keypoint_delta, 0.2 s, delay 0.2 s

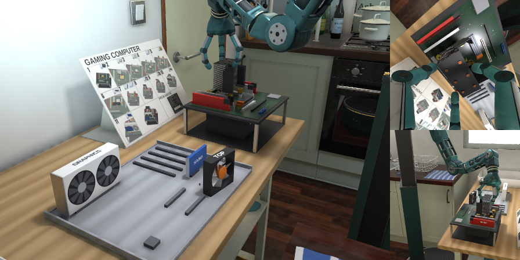R 89 260 1126, 6 100 -5, -7 -5 -100, 78, tips 0 -48 153, 40 23 152, -41 24 153. Base. Camera 488, 0 41 91, 100 0 0

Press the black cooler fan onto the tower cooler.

R502500498501500496501500505t500502500i501501500m501499500 B500500500
